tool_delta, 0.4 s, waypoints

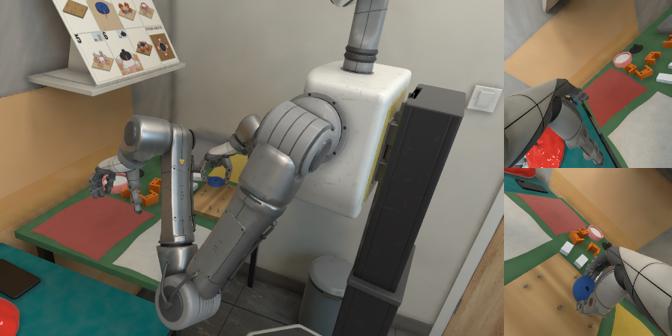R -67 618 1084, -1 100 0, -99 -1 15, 48, tips 13 18 134, 26 81 135, 7 83 136, -11 47 60. L -272 499 742, 0 100 0, 87 0 -50, 104, tips 9 10 133, 25 -112 135, 6 -113 135, -11 -113 131. Base. Camera 696, 5 46 89, 100 -10 0

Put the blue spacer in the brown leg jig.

R520464527501500500485t499518497i499492499m500489497r500499500 L500500500500500500500 B500500500
